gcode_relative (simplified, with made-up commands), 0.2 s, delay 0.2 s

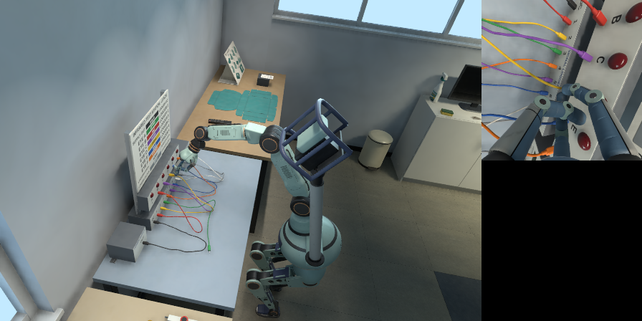R 618 -12 169, 43 33 -84, 90 -17 39, 14, tips 0 27 108, 8 4 147, -8 5 147. Base. Camera 212 1174 1236, 6 -79 -61, -98 -16 10

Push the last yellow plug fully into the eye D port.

G91 G1 X1.9 Y1.6 Z-4.0 A0.0 B0.0 C0.0 S12.8
M100 (thumb) 0.0 0.1 1.5
